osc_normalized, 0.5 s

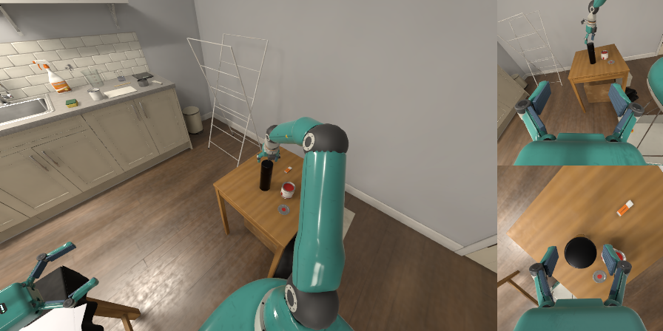R 489 -582 940, 28 -25 -92, -67 -75 0, 76. L 475 123 1089, 13 -98 -17, -96 -8 -28, 96. Camera 117 -58 1522, 50 -51 -70, -72 -70 0

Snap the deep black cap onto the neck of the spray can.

[0.002, -0.002, 0.027, 0.000, 0.000, 0.000, -0.59, 0.000, 0.000, 0.000, 0.000, 0.000, 0.000, -1.00]
